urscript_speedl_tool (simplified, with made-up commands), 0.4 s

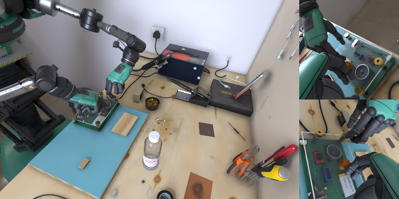R -195 497 492, 0 100 -1, 89 0 46, 48, tips 15 16 125, 24 79 125, 6 79 125, -10 40 66, -21 39 59. L -109 473 599, 1 100 -1, 64 1 77, 27, tips 15 -26 125, 24 -68 125, 6 -67 125, -10 -40 66, -21 -39 59. Base. Camera 558, 5 64 77, 100 -7 0

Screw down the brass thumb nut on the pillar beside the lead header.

right: speedl(in_tool([0.000, 0.000, 0.000, 0.00, 0.00, 0.00]), a=5)
right: rq_move(121)
right: set_thumb([0.000, -0.004, -0.001])
right: set_index([0.000, 0.000, 0.000])
right: set_middle([0.000, 0.000, 0.000])
right: set_ring([0.000, 0.000, 0.000])
right: set_little([0.000, 0.000, 0.000])
left: speedl(in_tool([0.031, -0.011, -0.007, 0.00, 0.00, -0.68]), a=5)
left: rq_move(184)
left: set_thumb([0.000, 0.000, 0.000])
left: set_index([0.000, 0.000, 0.000])
left: set_middle([0.000, 0.000, 0.000])
left: set_ring([0.000, 0.000, 0.000])
left: set_little([0.000, 0.000, 0.000])
set_base([0.000, 0.000, 0.000])
